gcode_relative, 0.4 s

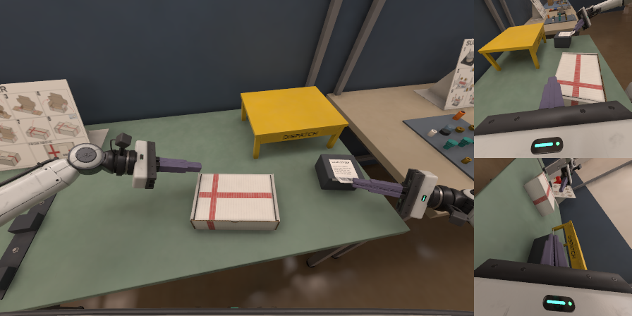R 453 -373 94, 37 91 -18, 53 -4 84, 1. L 482 123 137, 27 -84 -47, -95 -30 0, 0. Base. Head 0 50. Camera 147 1 577, 65 0 -76, 0 -100 0

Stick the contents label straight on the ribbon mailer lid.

T1 G91 G1 X-10.6 Y0.9 Z50.8 A0.0 B0.0 C0.0 S0.0
